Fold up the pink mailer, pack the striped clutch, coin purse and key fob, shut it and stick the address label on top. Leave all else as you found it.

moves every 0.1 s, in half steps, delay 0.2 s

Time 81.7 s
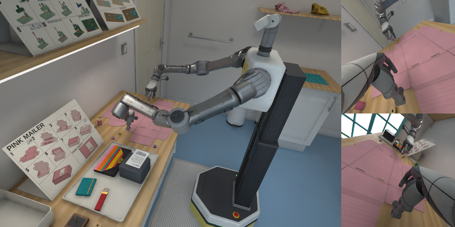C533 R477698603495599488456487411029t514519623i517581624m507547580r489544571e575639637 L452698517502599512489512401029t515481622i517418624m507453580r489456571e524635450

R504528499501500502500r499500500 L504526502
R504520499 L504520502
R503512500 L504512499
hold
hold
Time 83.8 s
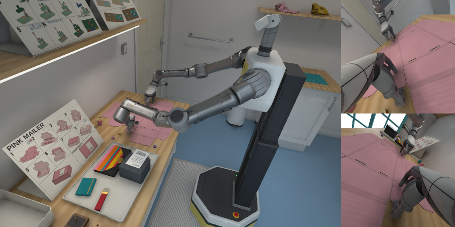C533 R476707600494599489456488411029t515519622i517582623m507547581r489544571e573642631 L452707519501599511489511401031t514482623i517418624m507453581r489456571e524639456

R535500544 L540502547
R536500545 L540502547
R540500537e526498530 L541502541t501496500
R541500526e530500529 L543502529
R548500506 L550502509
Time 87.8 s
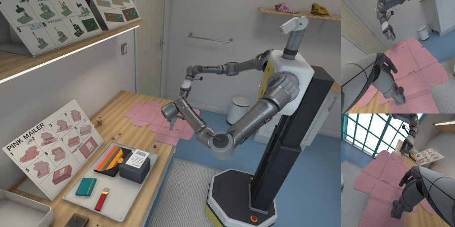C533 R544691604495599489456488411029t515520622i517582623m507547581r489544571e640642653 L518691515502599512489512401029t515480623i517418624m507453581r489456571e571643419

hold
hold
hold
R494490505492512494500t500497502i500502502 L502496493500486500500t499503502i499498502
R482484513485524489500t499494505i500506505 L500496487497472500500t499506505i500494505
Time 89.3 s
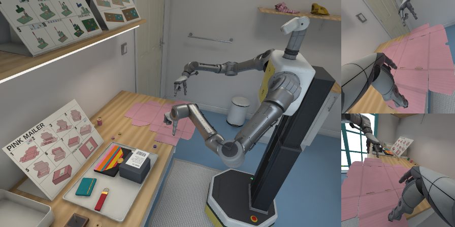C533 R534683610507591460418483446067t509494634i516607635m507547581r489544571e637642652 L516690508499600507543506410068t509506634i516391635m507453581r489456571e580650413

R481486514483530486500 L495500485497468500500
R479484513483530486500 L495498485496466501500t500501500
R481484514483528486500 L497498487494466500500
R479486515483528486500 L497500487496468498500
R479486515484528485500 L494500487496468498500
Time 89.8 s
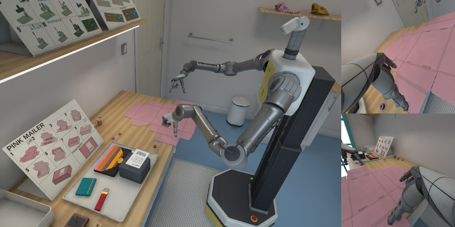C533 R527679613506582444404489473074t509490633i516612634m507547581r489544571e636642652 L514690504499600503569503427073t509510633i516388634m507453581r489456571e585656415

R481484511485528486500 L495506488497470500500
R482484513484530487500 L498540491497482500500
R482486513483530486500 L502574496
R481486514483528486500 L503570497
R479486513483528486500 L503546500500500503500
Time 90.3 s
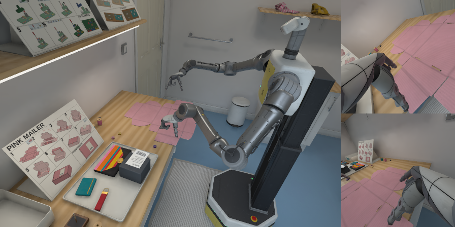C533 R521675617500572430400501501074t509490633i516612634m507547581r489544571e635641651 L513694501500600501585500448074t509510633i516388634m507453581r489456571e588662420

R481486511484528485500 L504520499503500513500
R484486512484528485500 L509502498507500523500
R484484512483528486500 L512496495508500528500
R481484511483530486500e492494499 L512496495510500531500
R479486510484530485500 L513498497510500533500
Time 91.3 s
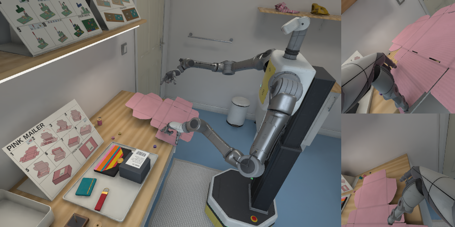C533 R506669622477550416416534543074t509490633i516612634m507547581r489544571e629639649 L515701500465593509579534450074t509511633i516388634m507453581r489456571e611674419

R401518464 Lt500498501
R409516468503502500500
R444508477 Lt500496501
hold
R503500500 Lt501495502
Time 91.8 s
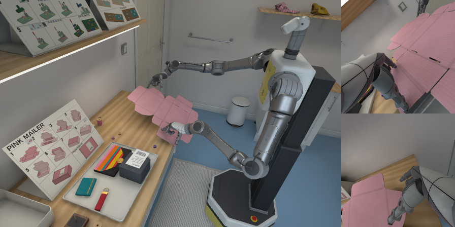C533 R480673614477548416417535543074t509490633i516612634m507547581r489544571e600632628 L515701501459590511577541451075t509512632i516388634m507453581r489456571e617677421

hold
hold
hold
R500498497
R500498494
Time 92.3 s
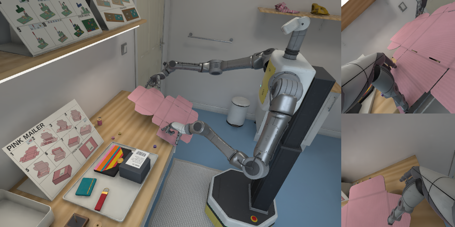C533 R477674613476550417417534544074t509490633i516612634m507547581r489544571e598630625 L515701500459590511577541451074t509511633i516388634m507453581r489456571e617677421

Lt501495501
hold
hold
hold
hold
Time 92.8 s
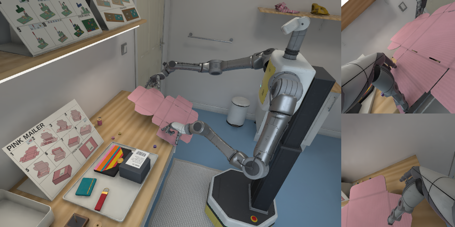C533 R477674612476550417417534544074t509490633i516612634m507547581r489544571e597630625 L515701500459590511577541451074t509510632i516388634m507453581r489456571e617677421

R500498494 Lt500498500
R494498471 Lt500501499
R489498444 Lt499504499
R482498421 Lt499505499
R481498416 L500508497500500500500
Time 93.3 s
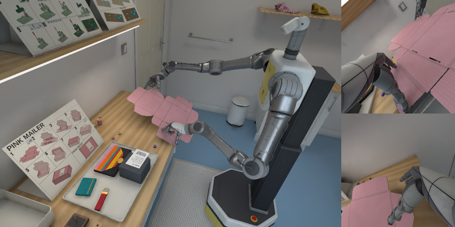C533 R476674610476550417417534544074t509490633i516612634m507547581r489544571e597631624 L515701501459590511577541451074t509511631i516388634m507453581r489456571e617677421

R490494443 L494512500497500487500t500502499
R502494477 L490512501495500473500t500499500
R508498493 L488512505493500467500
R507498496e502496506 L488514505490500467500t500497501
R509496498i501497501 L491516502491500468500t500498501
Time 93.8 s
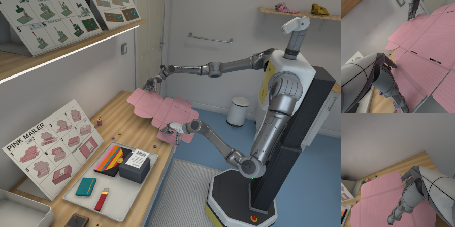C533 R472673595476550417417534544075t509490633i516614633m507547581r489544572e595633618 L514702501468594509580532450081t508518629i516388634m507453581r489456571e610674419

R510494497r501499500 L493516501492500470500t500497502
R510494497i501496501 L496514501495500475500
R511488498 L497514500496500483500t500495502
R529462496496492501500 Lt501495502
R547434494494484502500i501497501r500501500 L504510499499500496500
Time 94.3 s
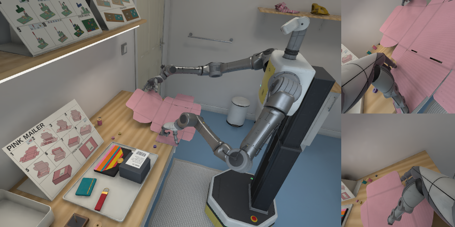C533 R474673594476550417417534544074t509490633i516613634m507547581r490543571e597634621 L513705501496600501586504448082t508519629i517388634m507453581r489456571e594666421

R559426494493482504500
R564430495490480503500i500501500
R570434495490476503500 Lt500499500
R573438493490476503500i499502500 L502512499
R577446492491474502500 Li500502501
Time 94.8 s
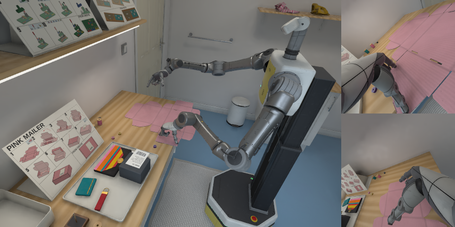C533 R486658592485545412412534533073t509490633i517610634m507547581r490544571e606635633 L513705501499600501585502448080t508516630i516387634m507453581r489456571e593666421

R582452491495472504500 Lt500499501
R586462489497472505500
R587470488498470504500
R589478487500470506500e539498530 Lt500498501
R590484486498470507500
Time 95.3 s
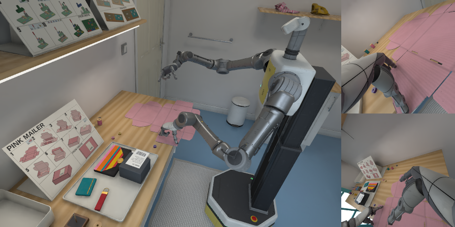C533 R508644590503541409406531511074t509490633i516612634m507547581r490544571e618635644 L512705501498600501585502448081t508517630i516387634m507453581r489456571e593666421

R592494484497472505500
R593502483498476504500 Lt500497501i500502501
R594510480496482501500
R591516477494490500500
R588526477493494498500 Lt500498501
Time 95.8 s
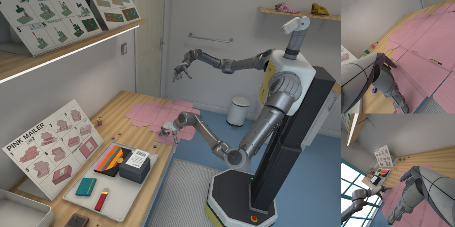C533 R534641586522541412404526488074t509490633i516612634m507547581r490544571e632637652 L513705501498600501585502448081t508517630i516387634m507453581r489456571e593665421

R588534477493494498500
R584542478493494498500
R580550479493494498500
R575556480494494500500
R572562480496494498500 Li501502501
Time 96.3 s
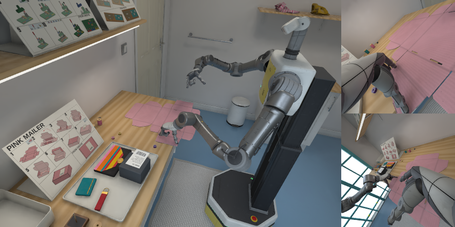C533 R558649580528536411405525481074t509490633i516612634m507547581r490544571e652645656 L513705501498600501585502448080t508517630i516388634m507453581r489456571e593665421

R565568481
R560572480
R554578483
R545576485
R528548489
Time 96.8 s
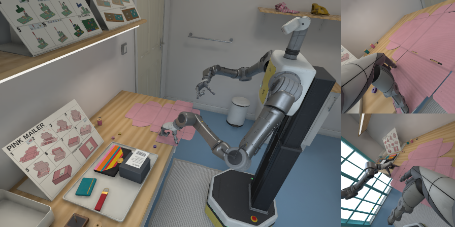C533 R577666575531533411406526477074t509490633i516612634m507547581r490544571e670653653 L513705501498600501585502448080t508517630i516387634m507453581r489456571e592665421

hold
R500500500
Li500503501
hold
hold
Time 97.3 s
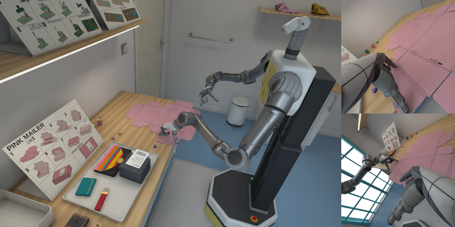C533 R584677573531533411406526477074t509490633i516612634m507547581r490544571e677656650 L512705501498600501585502448080t508517630i516387634m507453581r489456571e592665421

hold
R497500500 Li501503501
hold
hold
R502498499
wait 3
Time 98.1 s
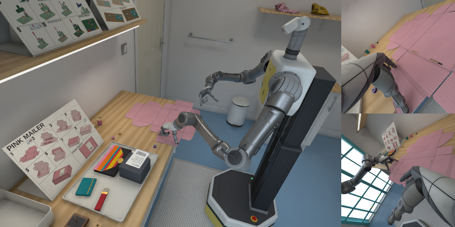C533 R584677573531533411406526477074t509490633i516612634m507547581r490544571e676656650 L512705501498600501585502448081t508517630i516387634m507453581r489456571e592665421

R496494498 Li500504502
R480462504
R461430510
R446418514
R439422515
R433426518
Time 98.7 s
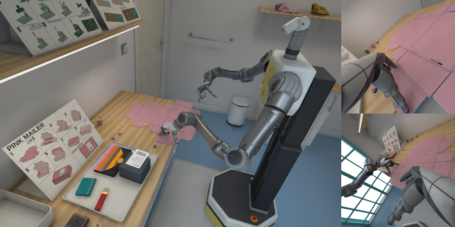C533 R578667575531533411406526477074t509490633i516612634m507547581r490544571e671653653 L512705501498600501585502448080t508517630i516388634m507453581r489456571e592665421

R428432517503502500500
R423440518504504502500
R419446519504504502500
R416454519504504502500
R412462520505506503500
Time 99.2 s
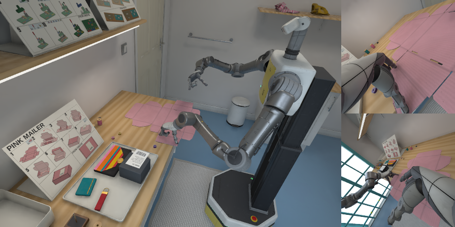C533 R558649580530535411406526478074t509490633i516612634m507547581r490544571e652645655 L512705501498600501585502448080t508517630i516388634m507453581r489456571e593666421

R408472521507506502500 Li501502501
R406480523506506500500
R406490520504510499500
R407498517504516499500
R405506516505524496500
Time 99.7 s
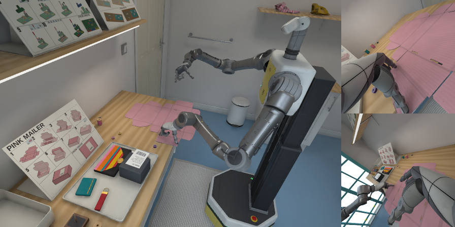C533 R533641587526539412405526483074t509490633i516612634m507547581r490544571e631637652 L512705501498600501585502448080t508517630i517388634m507453581r489456571e593666421

R417510516505526496500
R466504519511508501500
R518496527519486507500
R543490532523474512500
R546488532523472512500
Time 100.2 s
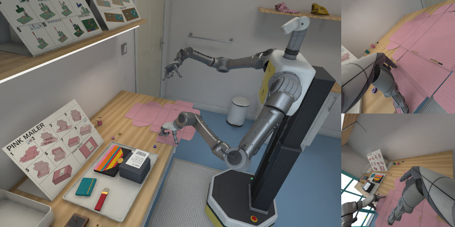C533 R515642592517544412404528495074t509490633i516612634m507547581r490544571e618632646 L512705501498600501586502448081t508517630i517388634m507453581r489456571e593666421

R546488529522472510500 Li500503501
R545488527522470510500
R545490527523470509500
R544492523522470510500
R540504510522470513500
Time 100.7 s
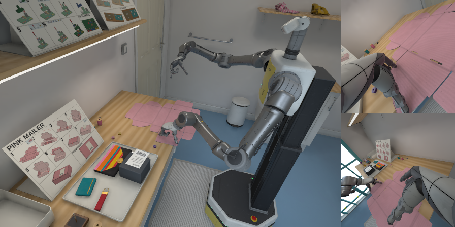C533 R528640601532564430405521476074t509490633i516612634m507547581r490544571e620626651 L512705501498600501586502448080t508517630i516388634m507453581r489456571e593666421

R537514497522472516500
R536518493522472516500
R536520493520472514500
R536520493520472514500
R536520490520474514500
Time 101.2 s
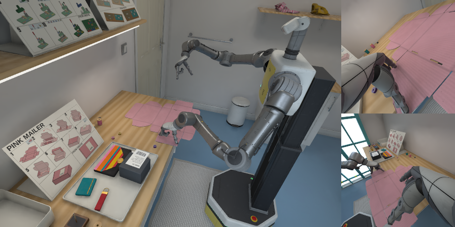C533 R538643604537581455412515455074t509490633i516612634m507547581r490544571e624623655 L512705501498600501585502448080t508517630i516388634m507453581r489456571e593666421

R533520490520474517500
R528524486520472517500
R509536474517474520500
R487550461513474521500
R476558454511474522500
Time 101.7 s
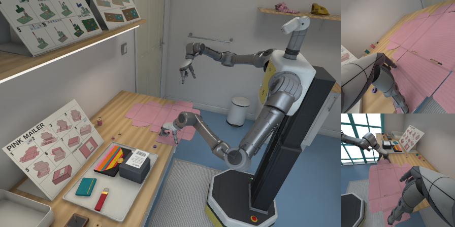C533 R547650602532593480424513437074t509490633i516612634m507547581r490544571e628624657 L513705501498600501585502448080t508517630i516388634m507453581r489456571e593665421

R475558453511474525500
R479556454512474526500
R479556454512474526500
R478558456511474525500
R478558456512476524500
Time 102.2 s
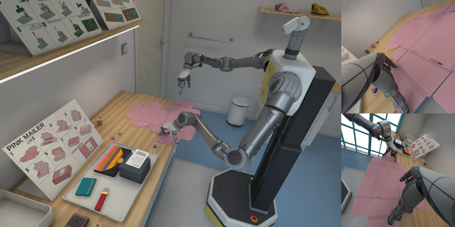C533 R540666591513599497440505420074t509490633i516612634m507547581r490544571e624633650 L512705501498600501585502448080t508517630i516388634m507453581r489456571e593666421

R478558456512476524500
R478560456511476525500
R479564457510478523500 Li500504501
R478572459508482519500
R476582460
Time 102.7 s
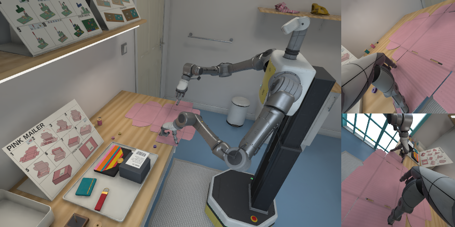C533 R532682580490599508459504409074t509490633i516612634m507547581r490544571e621641642 L512705501498600501585502448080t508517630i516388634m507453581r489456571e593666421

R477588464501498504500
R487568479
R498542494
R501530502
R501526502
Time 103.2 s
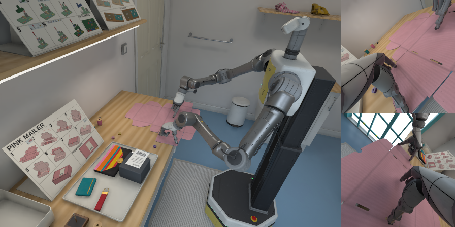C533 R527702571483598510465504406074t509490633i516612634m507547581r490544571e618651632 L512705501498600501585502448081t508517630i516387634m507453581r489456571e593666421

R501516502
R501516502
Ri502498501
Li501506502
R499510498i503498501 L502508499
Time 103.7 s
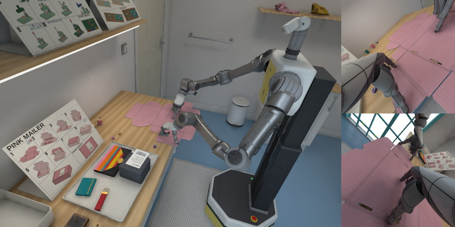C533 R527705572482598508465501406074t509490633i515613634m507547581r490544571e620653631 L513705501498600501585502448081t508517630i516387634m507453581r489456571e592665421

R500492500i503498501 L502496499
R501470502 L503484497
R512436511i502498501 L509482492t500497501i500506501e494490490
R527410522502500499500i499500500 L515488490499498498500t500496502e500492487
R525416526496504495500 L515504493t501496502i500496499
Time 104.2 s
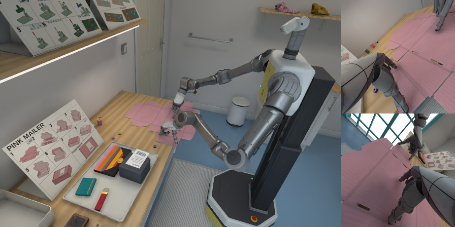C533 R527701572483598509465503406073t509490633i518611635m507547581r490544571e619652632 L512704501500600500586501448076t508515631i517392635m507453581r489456571e592665421

R511438528491512492500 L507516499
R496464530485520489500i499501500 L501514502i500496499
R488482532483526486500 L500506500i500498500
R485490529480528486500
R485490529480528486500 Lt500498501i500497499
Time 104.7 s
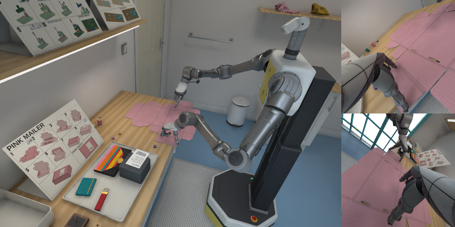C533 R530685579489599503455498411073t509490633i516611635m507547581r490544571e621645640 L514705499500600500586500449074t509511632i516390635m507453581r489456571e593665419

R486488530481528487500
R488488529481528487500
R488490529481528487500 Li500497499
R486490530481528487500
R486490530481528487500 Lt501497501
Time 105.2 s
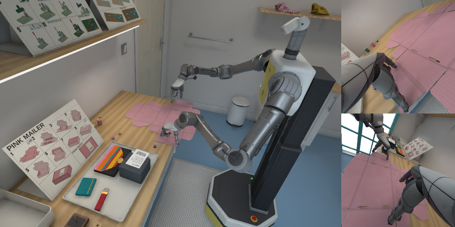C533 R526682586501599486432490427073t509490633i516610635m507547581r490544571e623645641 L514705499500600500586500449075t509511633i516388634m507453581r489456571e593665419

R488490529481528487500 Li500499499
R488490529481528487500 Li500501500
R488490529481528487500 Lt501496501
R488488529481530487500 Li500504501
R488490529481528487500 Li500506502
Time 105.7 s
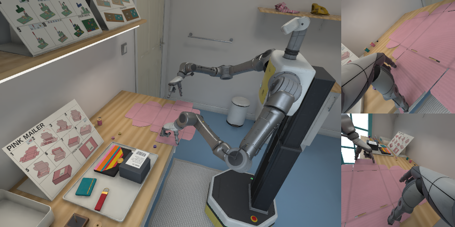C533 R522679594507594466414489450073t509490633i516610635m507547581r490544571e625646642 L514705499500600500586500449075t509512633i516387633m507453581r489456571e593665419

R488490529481528487500 Li500507502
R489492528481528487500 Li500509502
R489490528481528487500 Lt501496501i501510502
R489490528481528487500 Li501511503
R489490528482528489500 Li501511503
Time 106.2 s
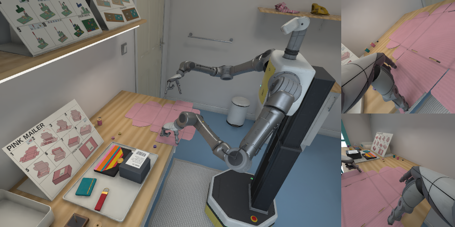C533 R519676601507585448403494477073t509490633i516610635m507547581r490544571e626647642 L514705500499600500586501449073t509510633i516390634m507453581r489456571e593665419

R489490528482528489500 Li501511503
R491490529481528487500
R492492528481528487500 L506508498500500500500t500498501
R491490526481528487500 L506508498502500509500
R490490525481528487500 L510506497504500520500
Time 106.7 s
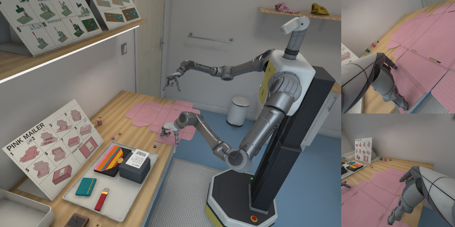C533 R515673609501573432400504503073t509490633i516610635m507547581r490544571e628648643 L514705500499600501586501449070t509509633i516393636m507453581r489456571e593665419

R490490525481528487500 L512504495508500528500t500498500
R491490526481528487500 L512504495510500531500t500499500i500501500
R491490526481528487500 L512504495509500532500i500500499
R490492525481528487500 L512506495510500533500i500499499
R490492525483528486500 L512506495512500532500t500498501i500498500
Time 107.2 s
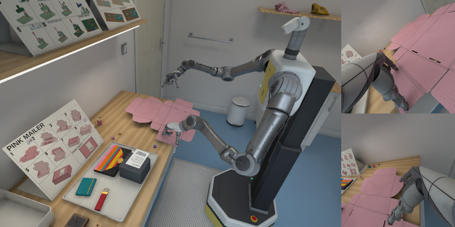C533 R512671616489560421406519527073t509490633i516610635m507547581r490544571e630649643 L515703500478598506584521449067t509510633i517400637m507453581r489456571e602669418

R484492522484528487500 L509506495511500528500
R456500501488518492500 L505508496506500519500t500498500i500500501
R425512480495508497500
R406516467 Li500500499
R399518463 Li500498499
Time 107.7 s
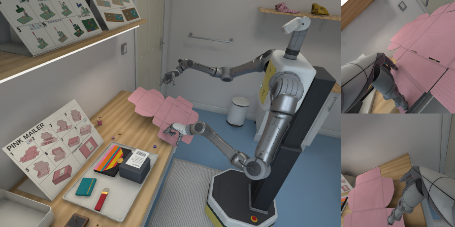C533 R504669620477549416416534542073t509490633i516610635m507547581r490544571e627649641 L517701499459590511577541451067t509509633i517398637m507453581r489456571e617676419

R399518463 Lt500497501i500495498
R406516465 Lt501496501i500492497
R442508476 Lt501495501i500489497
Li500488496
L499510498503500503500t501496501i500488496
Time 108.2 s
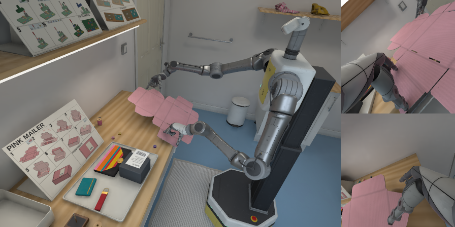C533 R478674611478548415416535542073t509490633i516610635m507547581r490544571e599636623 L516701499459591510577541451068t509510633i517398637m507453581r489456571e618676419

L497510500i500489496
Li500490496
L497510500
Li500493497
hold
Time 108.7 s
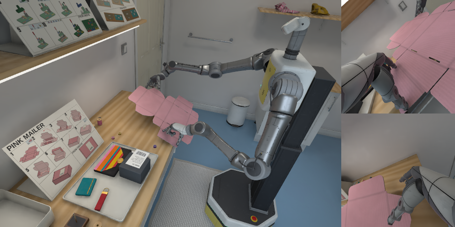C533 R477675611477550416417534543073t509490633i516610635m507547581r490544571e597634621 L517701499459591511577541451072t509509633i516388634m507453581r489456571e618676419

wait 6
Li501495498
hold
hold
hold
R494498471 Li500496499
R486498441
R479500418
R479500415 L497510500503500500500i500499500
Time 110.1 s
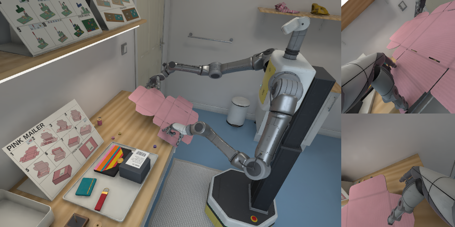C533 R476674607477550416416534543073t509490633i516610635m507547581r490544571e597634620 L517701499459591510577541451074t509509633i517385633m507453581r489456571e618677419

R489496441 L493510501500500487500i500501501
R502496475i501501500 L489512502495500475500
R508498491r499499500 L485512505492500470500i501503501
R509496495 L488514505493500467500
R509496495i501497501 L490516503493502467500i501504502e430466502
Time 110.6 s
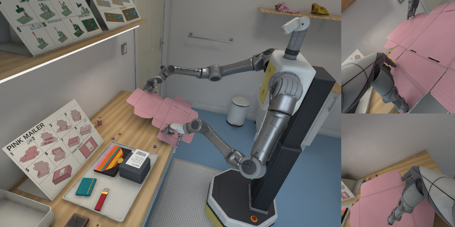C533 R473674593476550417417534544075t509490633i516614633m507547581r490544571e595637613 L516703499472596507582528450078t509512632i516384633m507453581r489456571e611674418

R507494496e502498509 L493518501492502470500i501504502e439468505
R509494498i501496502 L496518501493500477500i501505502e455478509
R511488498r501500500 L497518500495500485500i501506502
R529462496496492501500i501496502 L500516500498500491500
R546434495494484502500r501501500 Li500505502
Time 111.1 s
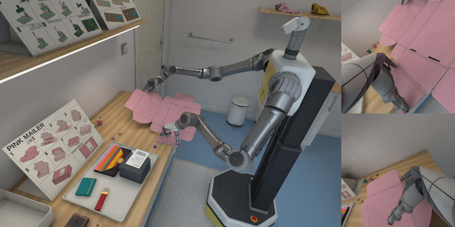C533 R475673592477550417417534544075t509490633i516614634m507547581r489543571e597639615 L514705500497600500586502449077t508512632i517386634m507453581r489456571e594665418

R559426494493480504500
R567428495490480503500i500495502
R571434494489478502500i500494502 Li498505501
R573442493490476503500i499493502 Li497505501
R577448489493474504500i499494502
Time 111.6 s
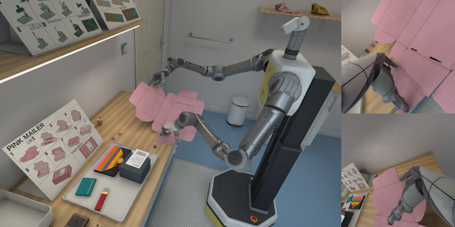C533 R489656591487544411411534530075t509490633i517615633m507547581r490544571e606642626 L514705500499600500585501448076t509512632i519387634m507453581r489456571e592664419

R582454488494472502500 Li497506501
R585464488497470503500 Li497506501
R586470487498470504500i500499500 Li496507501
R588478485498470507500 Li496507502
R590486486498470507500i500501500
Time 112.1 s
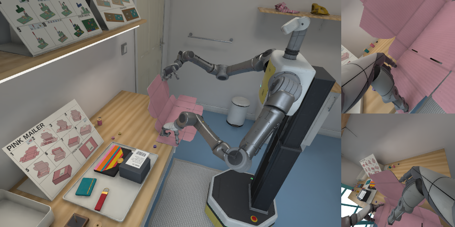C533 R512643588506541409405531507072t509490633i516610635m507547581r490544571e616644636 L514705500499600500585501448076t509512632i518386633m507453581r489456571e592664419

R590494486498472504500 Li498509502
R591502483497476503500i500504499 Li498510502
R591510480496482501500i500503499 Li498510502
R590518478494490500500 L503514495i498511503
R588526477493494498500 Li499513503
